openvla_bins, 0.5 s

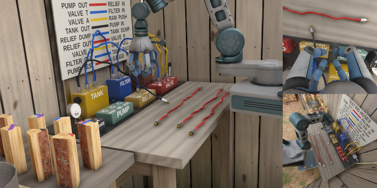R 0 -96 1409, 1 95 31, -90 14 -41, 33, tips 0 -26 157, 26 0 157, 0 26 157, -26 0 157. Base. Camera 445, -7 -96 -26

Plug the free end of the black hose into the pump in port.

189 154 184 108 96 60 53 128 128 128 128 128 128 128 128 128 128 128 128 128 128 128
